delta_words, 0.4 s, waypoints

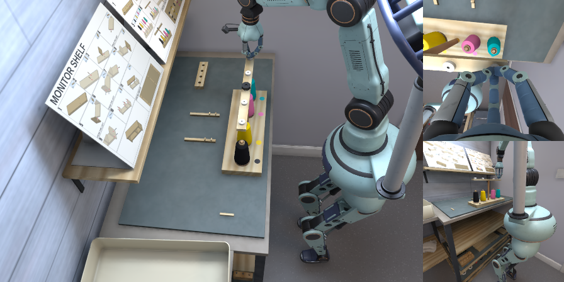R 78 911 1116, -1 100 0, 55 0 83, 0, tips 0 -4 146, 5 4 146, -5 5 146. Base. Camera 2053, -6 79 61, 100 8 0

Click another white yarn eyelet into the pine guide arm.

R up 21 tipaway 0 open 40t500528480i468480469m532480470 B500500500
